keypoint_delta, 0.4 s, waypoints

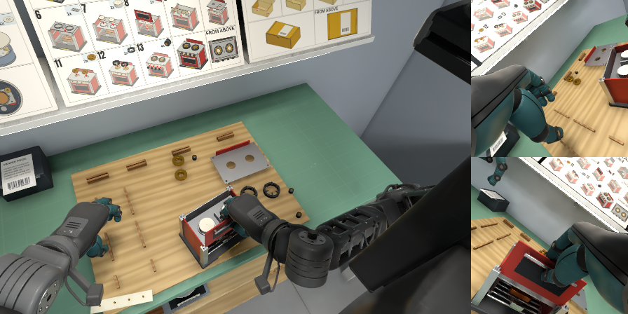R 43 624 305, -25 92 31, -57 -40 72, 1, tips 14 39 125, 24 55 125, 6 54 125, -10 41 60. L -202 588 253, 3 97 25, -11 26 -96, 46, tips 15 -16 125, 24 -77 125, 6 -77 125, -10 -40 66. Base. Camera 798, 7 79 61, 100 -9 0

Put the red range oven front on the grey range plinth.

R501507500498498504504502498t500506498i499498500m500497499r500500500 L500500500500502496501499504t500500500i500500500m500500500r500500500 B500500500
